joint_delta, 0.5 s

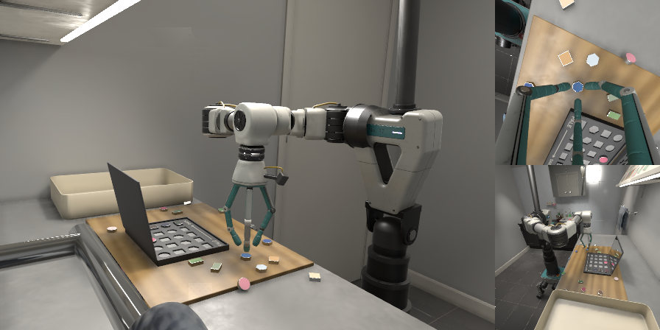R joints 94 37 -85 125 91 -95 94, 493 -64 890, 0 0 -100, 99 -10 0, 31, tips 0 -22 199, 19 11 199, -18 12 199. Torso joints 274. Base. Camera 968 600 1228, -57 -80 -18, -82 57 4

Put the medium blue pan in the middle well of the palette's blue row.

R473504486497469521477500t500500500i500500500m501500500 B500500500
